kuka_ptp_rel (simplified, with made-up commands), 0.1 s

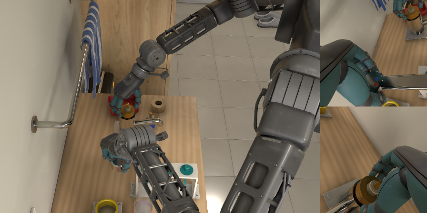R joints 57 31 -90 77 70 -31 -9, 552 -60 113, 0 -1 -100, 54 84 0, 54, tips 15 12 124, 24 81 126, 6 81 125, -10 40 63. L joints -1 57 -26 123 39 -53 16, 430 236 207, 0 0 -100, -88 47 0, 36, tips 16 -20 124, 24 -71 126, 7 -71 126, -10 -43 56. Torso joints 702. Base. Camera 60 919 1155, 26 -68 -68, -91 -40 5

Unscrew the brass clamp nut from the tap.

R: PTP_REL {A1 -2.06, A2 0.04, A3 2.16, A4 1.77, A5 -9.55, A6 -2.61, A7 11.58}
R: GRIP(53.3)
R: SET_ring({ring_x 0.0, ring_y 0.1, ring_z 1.0})
L: GRIP(20.5)
